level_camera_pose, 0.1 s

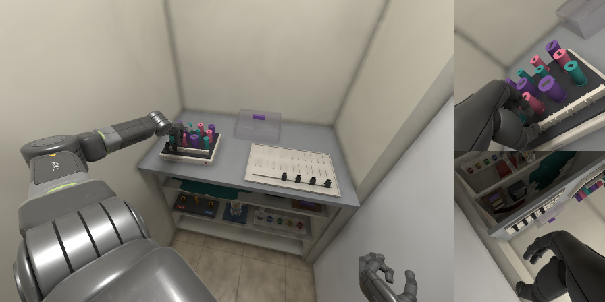R 390 495 156, 78 0 63, -57 42 71, 37, tips 15 20 124, 23 73 126, 7 73 125, -10 40 66, -21 39 60. L -217 541 697, -3 99 14, -14 14 -98, 6, tips 15 -32 123, 16 -62 125, 7 -45 63, -10 -43 56, -22 -42 51. Base. Head 44 41. Camera 658, 0 65 76, 100 0 0
R598624289578500563443542571037t500500500i500500500m500500500r500500500l500500500 L446635424497599514486514402006t500500500i500500500m500500500r500500500l500500500 B500500500 E500500

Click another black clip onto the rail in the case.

R598624289578500563443542571038i500501500l500500499 L462635421497599514486513402008t500502501i499499500m499501506r500502505l500502505
